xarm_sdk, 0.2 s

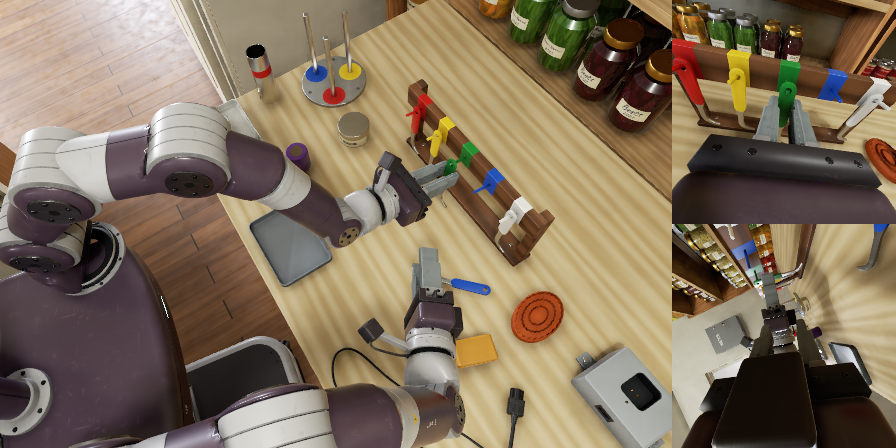R 562 -38 154, 41 88 -22, -26 -12 -96, 35. L 675 102 135, 96 14 -23, 15 -99 -1, 18. Camera 398 -247 831, 8 44 -89, 92 -38 -10
right.set_servo_cartesian([562.2, -37.8, 153.9, -103.1, 10.4, -27.5])
right.set_gripper_position(318)
left.set_servo_cartesian([675.3, 102.0, 135.5, -178.5, -76.5, 7.1])
left.set_gripper_position(165)

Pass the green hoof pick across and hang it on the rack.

left.set_servo_cartesian([687.6, 103.7, 132.4, -178.6, -76.5, 7.1])
left.set_gripper_position(0)
